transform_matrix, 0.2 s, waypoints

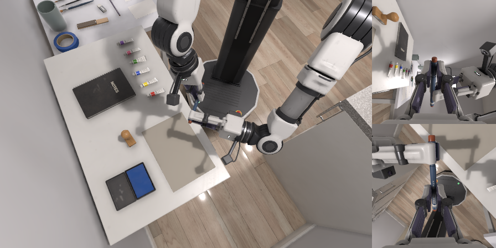R 581 -132 221, 1 34 -94, -1 -94 -34, 9. L 647 -122 211, 0 -100 0, 0 0 100, 10. Camera 875 -103 753, -35 -6 -94, -29 96 5
right matrix: 1.000 -0.008 0.007 0.581 -0.009 -0.941 0.339 -0.132 0.004 -0.339 -0.941 0.221; gripper: 0.009
left matrix: 1.000 0.000 0.002 0.647 0.002 -0.004 -1.000 -0.122 0.000 1.000 -0.004 0.211; gripper: 0.010

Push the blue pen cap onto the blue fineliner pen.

right matrix: 1.000 -0.007 0.006 0.586 -0.009 -0.941 0.339 -0.132 0.004 -0.339 -0.941 0.221; gripper: 0.006
left matrix: 1.000 0.001 0.002 0.647 0.002 -0.005 -1.000 -0.122 -0.001 1.000 -0.005 0.211; gripper: 0.007
